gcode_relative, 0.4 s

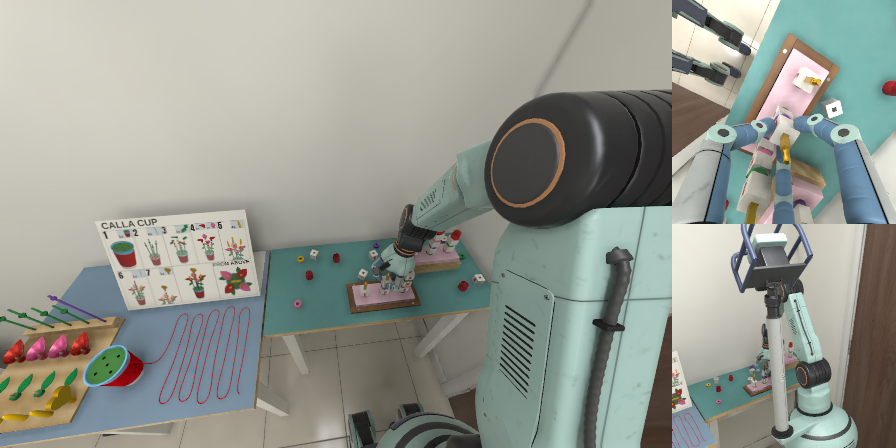R 388 -7 899, -2 14 -99, 100 -1 -2, 26, tips 0 -19 146, 19 10 146, -19 10 146. Base. Camera 53 199 1523, 69 -9 -72, -13 -99 0

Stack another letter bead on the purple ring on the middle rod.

G91 G1 X0.4 Y0.4 Z-4.2 A0.0 B0.0 C0.0 S33.6
M100 (thumb) 0.0 -6.1 1.0
M100 (index) 9.5 4.2 2.3
M100 (middle) -10.2 4.4 2.7
